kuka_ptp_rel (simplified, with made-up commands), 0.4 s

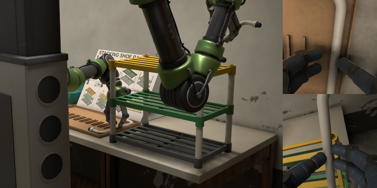R joints 12 17 138 58 -110 116, 528 -191 410, 56 12 -82, -6 -98 -18, 6, tips 0 -13 144, 12 10 145, -12 11 145. L joints 15 7 88 38 -102 80, 500 271 32, 3 3 -100, 0 -100 -3, 21, tips 0 20 146, 12 -19 146, -12 -19 147. Torso joints 652. Base. Camera -711 -920 541, 73 64 -22, 66 -75 1

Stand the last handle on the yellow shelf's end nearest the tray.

R: GRIP(0.0)
L: PTP_REL {A1 0.58, A2 0.41, A3 -0.91, A4 -0.15, A5 -0.12, A6 -0.68}
L: GRIP(21.4)
